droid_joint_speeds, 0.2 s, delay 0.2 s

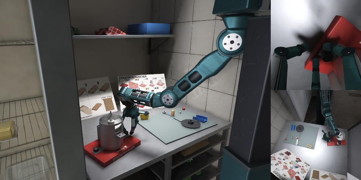R joints -45 36 57 -31 -99 -80, 448 315 54, -7 12 -99, -52 84 14, 40, tips 0 -28 152, 25 14 153, -25 14 152. Torso joints 759. Base. Camera -501 547 601, 92 -26 -29, -27 -96 -1

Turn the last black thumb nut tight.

[-0.19, 0.26, -0.53, 0.04, 0.12, 0.30, 0.73, 0.000, 0.000, 0.000, 0.000, 0.000, 0.000, -0.005, 0.004, 0.000, 0.000, 0.000, 0.000, -0.01]
